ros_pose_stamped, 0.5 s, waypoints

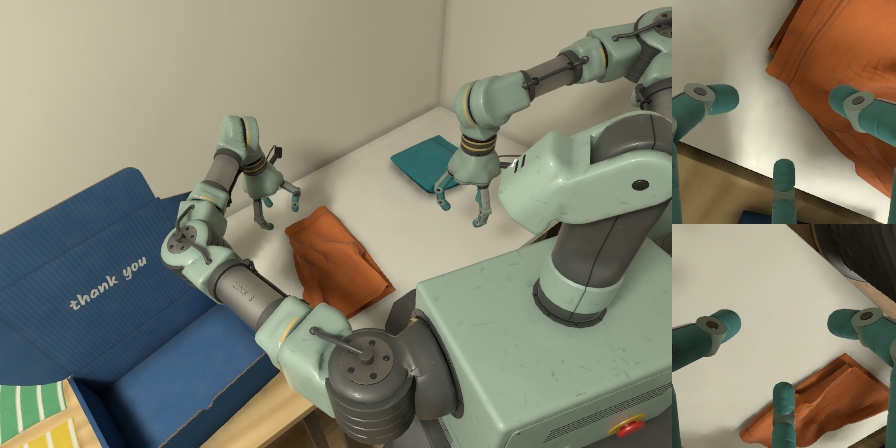R 383 -117 180, 0 0 -100, -43 90 0, 68, tips 0 -42 147, 36 21 147, -36 21 147. L 618 258 109, 4 -13 -99, -18 -98 12, 70, tips 0 43 146, 37 -21 147, -37 -21 147. Base. Camera -149 265 785, 70 -13 -71, -30 -95 -11
right_pose: {position: {x: 0.3834, y: -0.1169, z: 0.1796}, orientation: {x: -0.218, y: 0.976, z: 0.000, w: 0.001}}
right_gripper: {position: 0.0677}
right_thumb: {thumb_x: 0.0000, thumb_y: -0.0416, thumb_z: 0.1468}
right_index: {index_x: 0.0363, index_y: 0.0209, index_z: 0.1466}
right_middle: {middle_x: -0.0365, middle_y: 0.0208, middle_z: 0.1468}
left_pose: {position: {x: 0.6183, y: 0.2585, z: 0.1093}, orientation: {x: 0.994, y: -0.089, z: 0.027, w: 0.061}}
left_gripper: {position: 0.0697}
left_thumb: {thumb_x: 0.0000, thumb_y: 0.0428, thumb_z: 0.1464}
left_index: {index_x: 0.0372, index_y: -0.0215, index_z: 0.1468}
left_middle: {middle_x: -0.0371, middle_y: -0.0213, middle_z: 0.1465}
base: {forward: 0.0000, left: 0.0000, turn_left: 0.000}

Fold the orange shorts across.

right_pose: {position: {x: 0.3834, y: -0.1171, z: 0.1795}, orientation: {x: -0.218, y: 0.976, z: 0.000, w: 0.001}}
right_gripper: {position: 0.0679}
right_thumb: {thumb_x: 0.0000, thumb_y: -0.0417, thumb_z: 0.1468}
right_index: {index_x: 0.0363, index_y: 0.0208, index_z: 0.1467}
right_middle: {middle_x: -0.0363, middle_y: 0.0215, middle_z: 0.1468}
left_pose: {position: {x: 0.6350, y: 0.2298, z: 0.1002}, orientation: {x: 0.996, y: 0.079, z: 0.001, w: 0.041}}
left_gripper: {position: 0.0725}
left_thumb: {thumb_x: 0.0000, thumb_y: 0.0447, thumb_z: 0.1463}
left_index: {index_x: 0.0388, index_y: -0.0221, index_z: 0.1468}
left_middle: {middle_x: -0.0380, middle_y: -0.0222, middle_z: 0.1465}
base: {forward: 0.0000, left: -0.0001, turn_left: 0.000}
